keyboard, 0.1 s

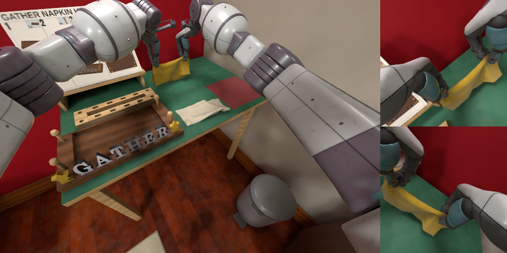R -37 329 843, 0 100 -1, -61 1 79, 0, tips 21 46 154, 30 65 155, 6 64 155. L -185 322 755, 1 100 0, 39 0 -92, 0, tips 20 -46 154, 29 -63 155, 6 -60 155. Base. Camera 457, 0 75 67, 100 0 0

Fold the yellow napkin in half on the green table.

R> d1 r4 w1 L> d1 r3 s1
